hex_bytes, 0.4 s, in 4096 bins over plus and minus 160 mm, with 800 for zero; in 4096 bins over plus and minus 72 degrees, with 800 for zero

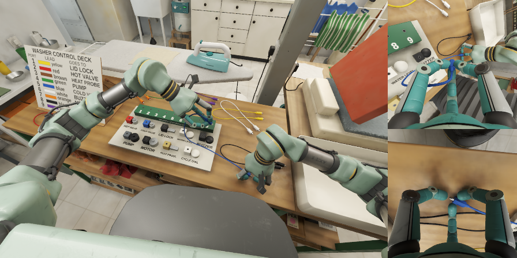R 217 587 237, 0 100 0, -74 0 67, 22, tips 0 -19 133, 17 10 133, -17 10 133. L 44 409 368, 70 71 -8, 70 -71 -9, 7, tips 0 11 146, 11 -7 146, -8 -6 145. Base. Camera 1408, 0 78 63, 100 0 0

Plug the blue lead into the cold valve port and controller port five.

801801809800800800ECC8008418017DA7ED8028227EF7FB800800800800800800D998008008007F47F37F3800800800800800800
